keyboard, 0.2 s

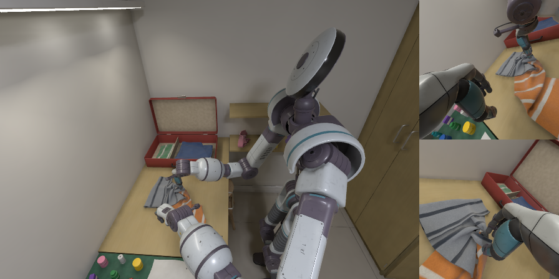R -252 961 904, 2 100 -4, -42 4 91, 31, tips 21 32 153, 29 84 154, 6 84 154. L -255 879 579, -13 98 11, 76 17 -63, 40, tips 21 -28 153, 30 -88 154, 6 -88 154. Base. Camera 1056, -3 56 83, 100 6 0

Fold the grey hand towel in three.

R> f3 L> s1
